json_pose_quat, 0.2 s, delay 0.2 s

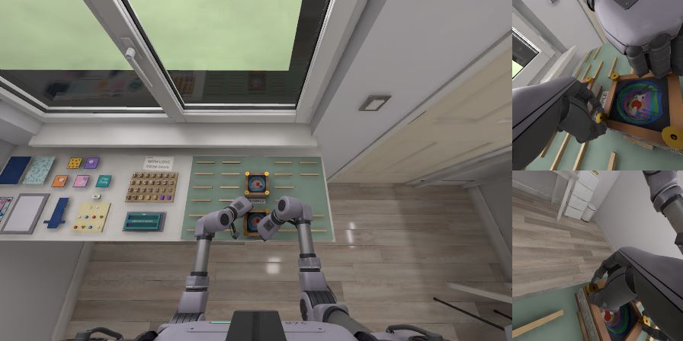R 235 -53 75, -3 3 -100, -69 72 4, 6, tips 14 32 124, 22 61 124, 5 44 71, -11 40 63, -27 38 57. L 337 49 74, 3 -3 -100, -68 73 -4, 5, tips 15 -31 123, 22 -60 125, 5 -44 72, -11 -40 64, -27 -38 58. Base. Head 0 69. Camera 216 0 924, 36 0 -93, 0 -100 0
{"right": {"position": [0.235, -0.053, 0.075], "rotation": [0.009, 0.371, -0.928, -0.020], "gripper": 0.006, "thumb": [0.014, 0.032, 0.124], "index": [0.022, 0.061, 0.124], "middle": [0.005, 0.044, 0.071], "ring": [-0.011, 0.040, 0.063], "little": [-0.027, 0.038, 0.057]}, "left": {"position": [0.337, 0.049, 0.074], "rotation": [0.009, -0.369, 0.929, -0.018], "gripper": 0.005, "thumb": [0.015, -0.031, 0.123], "index": [0.022, -0.060, 0.125], "middle": [0.005, -0.044, 0.072], "ring": [-0.011, -0.040, 0.064], "little": [-0.027, -0.038, 0.058]}, "base": [0.000, 0.000, 0.000], "head": [0.002, 1.198]}

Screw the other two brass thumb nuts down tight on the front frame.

{"right": {"position": [0.235, -0.056, 0.075], "rotation": [0.004, 0.117, -0.993, -0.021], "gripper": 0.000, "thumb": [0.018, 0.050, 0.118], "index": [0.021, 0.045, 0.119], "middle": [0.005, 0.044, 0.067], "ring": [-0.011, 0.040, 0.059], "little": [-0.027, 0.038, 0.054]}, "left": {"position": [0.338, 0.048, 0.075], "rotation": [0.004, -0.114, 0.993, -0.020], "gripper": 0.000, "thumb": [0.018, -0.050, 0.117], "index": [0.020, -0.040, 0.117], "middle": [0.005, -0.044, 0.068], "ring": [-0.011, -0.040, 0.060], "little": [-0.027, -0.038, 0.054]}, "head": [-0.001, 1.198]}
